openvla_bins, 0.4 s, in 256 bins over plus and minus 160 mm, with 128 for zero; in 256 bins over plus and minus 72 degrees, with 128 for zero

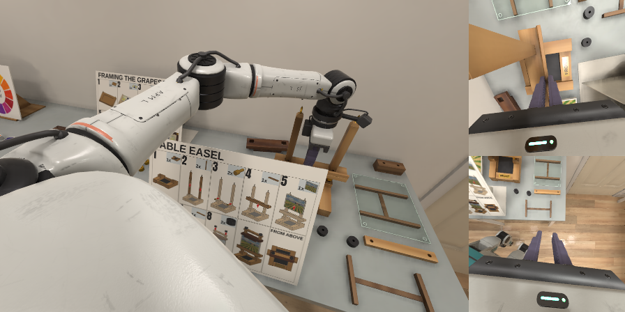R 363 209 116, 13 47 87, 92 27 -28, 28. L 233 32 611, 1 73 69, -32 65 -69, 9. Base. Head 46 43. Camera 556, 0 -73 -68

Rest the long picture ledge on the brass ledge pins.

128 128 128 128 128 128 55 128 128 128 128 128 128 45 128 128 128 128 128
